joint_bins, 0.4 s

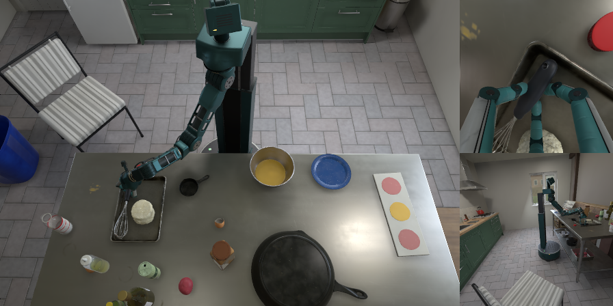R joints 24 38 75 -40 -71 -131, 584 -325 913, 15 -27 -95, -27 91 -30, 27, tips 0 -25 151, 17 10 150, -17 10 150. Torso joints 654. Base. Camera 956 339 2306, -45 -16 -88, -29 96 -2

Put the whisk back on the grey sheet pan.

128 128 128 128 128 128 19 128 128 128 128 128 128 128 128 128 128 128 128 128
